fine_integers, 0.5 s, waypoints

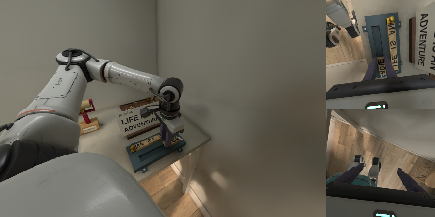R 273 -182 226, 0 0 -100, 0 -100 0, 128. L 366 285 64, 3 11 -99, 24 96 12, 27. Base. Head 45 34. Camera 132 63 454, 58 59 -56, 71 -70 0
27267,-18186,22602,-31413,11,21,12800,36611,28495,6421,3760,30942,1832,2677,0,0,0,7910,5896

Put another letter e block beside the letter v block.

27263,-18189,22602,-31412,13,23,12800,36702,28516,4185,3645,31133,933,0,6,0,-1,7886,5894
